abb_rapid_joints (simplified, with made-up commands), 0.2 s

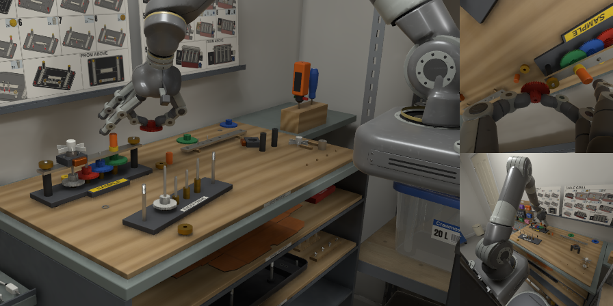R joints -4 36 20 100 -61 46 -8, 687 129 1017, 35 -19 -92, 62 78 7, 15, tips 0 -22 157, 30 111 168, 0 17 160, -30 111 168. Torso joints 835. Base. Camera -183 1071 1375, 53 -79 -32, -82 -57 4
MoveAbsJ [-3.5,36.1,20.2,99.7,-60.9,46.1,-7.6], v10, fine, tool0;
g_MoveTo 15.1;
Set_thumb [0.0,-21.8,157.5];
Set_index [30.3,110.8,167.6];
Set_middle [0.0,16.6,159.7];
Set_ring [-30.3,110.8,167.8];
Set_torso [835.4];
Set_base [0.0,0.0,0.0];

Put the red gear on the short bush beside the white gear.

MoveAbsJ [-10.5,33.3,18.6,103.2,-60.9,51.5,3.4], v400, fine, tool0;
g_MoveTo 0.1;
Set_thumb [0.0,-19.8,156.5];
Set_index [30.3,108.8,168.6];
Set_middle [0.0,13.8,158.7];
Set_ring [-30.3,109.4,168.4];
